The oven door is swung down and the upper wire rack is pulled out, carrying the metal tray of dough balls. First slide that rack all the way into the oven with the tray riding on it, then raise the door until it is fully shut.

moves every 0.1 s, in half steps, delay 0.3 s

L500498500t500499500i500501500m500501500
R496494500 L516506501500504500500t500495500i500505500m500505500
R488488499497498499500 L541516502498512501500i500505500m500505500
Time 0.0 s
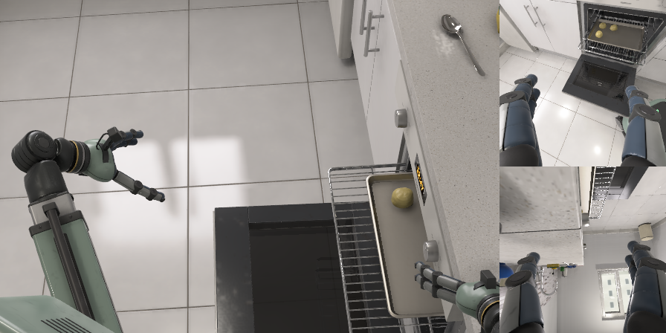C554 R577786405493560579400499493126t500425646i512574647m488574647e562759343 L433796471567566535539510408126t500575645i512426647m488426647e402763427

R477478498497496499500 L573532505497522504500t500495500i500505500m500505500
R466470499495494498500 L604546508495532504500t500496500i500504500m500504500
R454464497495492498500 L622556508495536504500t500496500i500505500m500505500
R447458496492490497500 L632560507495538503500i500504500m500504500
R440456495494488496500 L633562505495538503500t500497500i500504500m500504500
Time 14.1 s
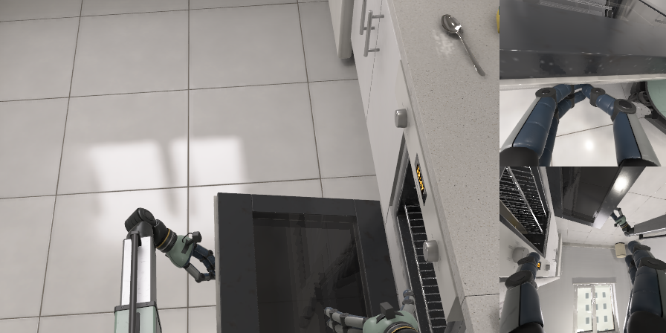C554 R539812401482568571404503472126t500425646i512574647m488574647e538787343 L457932487572566477487481403000t500507644i512498646m488498646e416885478

L558352501506498499500
L563356503506498499500
L570358502508498498500
R503498496 L574360502
L581364503507498497500
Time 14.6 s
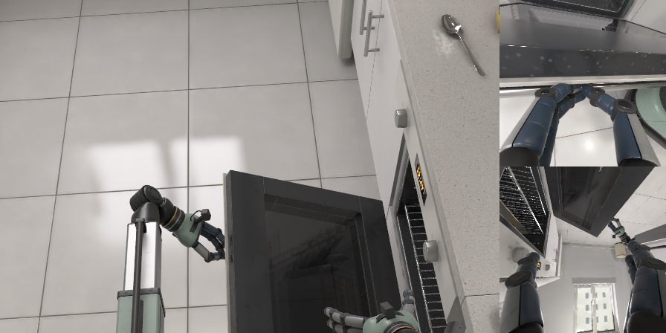C554 R539813401481568571404503472126t500425646i512574647m488574647e538787343 L465905487572567481490483402000t500507644i512497646m488498646e422862475

L586368503507498497500
L592374502508496498500t500499500
L595380503
L601386502506496499500
L604390503505496497500
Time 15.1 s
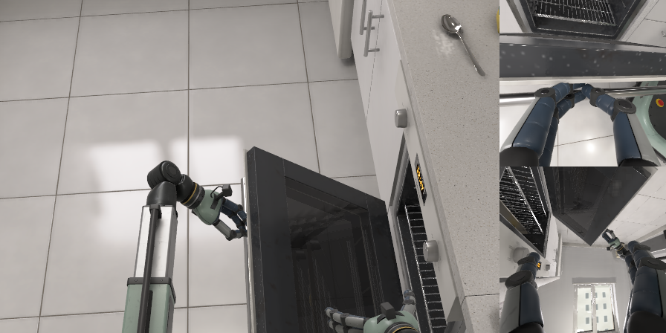C554 R540813401481568571404503472126t500425646i512574647m488574647e538787343 L480881488572567484491485401000t500507644i512496647m488498646e434842473

L610398503507496497500
L615404505507496497500
L622412504
L626418504505496497500
R500498500 L631426504
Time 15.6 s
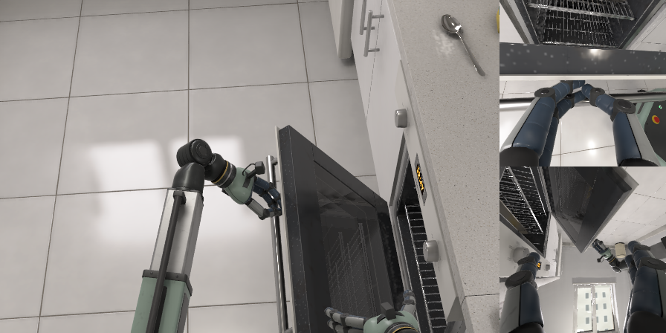C554 R540812401481568571404503472126t500425646i512574647m488574647e538787343 L500860489573567488494489401000t500507644i512495647m488498646e450824472

L632432503505496496500
L633442505505496496500
L631450504
L624460505504496498500
L615468505504496498500
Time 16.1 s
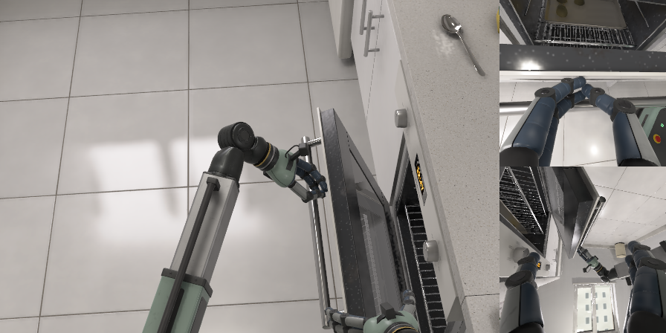C554 R539812401482568571404503472126t500425646i512574647m488574647e538787343 L522847490573567491496491400000t500507644i512497646m488498646e470811472

L605478505
L593484504
L581488503502498499500
L571492504
L559494503502498499500
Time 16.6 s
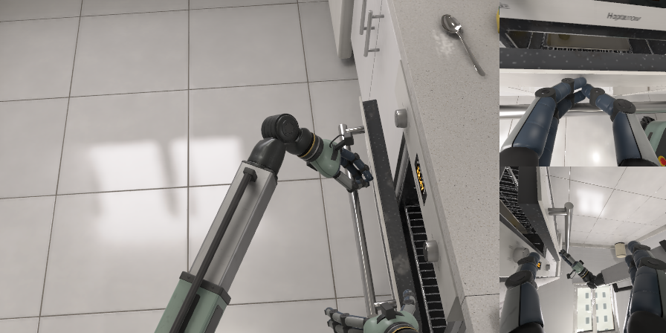C554 R539812401482568571404503472126t500425646i512574647m488574647e538787343 L546838491575566494498494400000t500507645i512497646m488498646e490804473

L548496503
L541496502502498499500
L529502506
L530500503502498499500
L532500502m500501499
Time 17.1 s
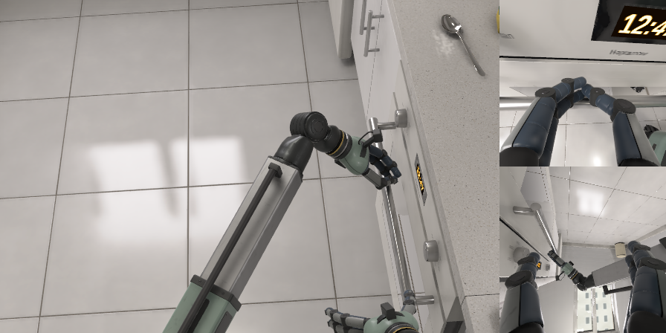C554 R540812401481568571404503472126t500425646i512574647m488574647e538787343 L562836491575566496499495400000t500507645i512497646m488496647e503802473

L522498500
hold
hold
L490480498
L471462499t500498499
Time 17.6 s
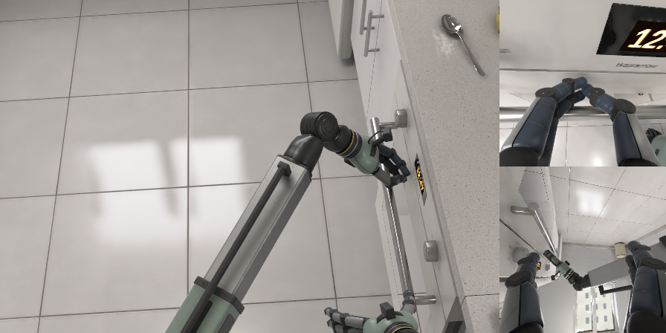C554 R539812401481568571404503472126t500425646i512574647m488574647e538787343 L566836492575566497500496400000t500507645i512499645m488497646e508802474

L439440498
L411428500t500499500i500500499m500501500
L390428497t500514506i500484505m500484505
L378434496t500544507i500453506m500459507
L373448494t500561502i500438502m500438502
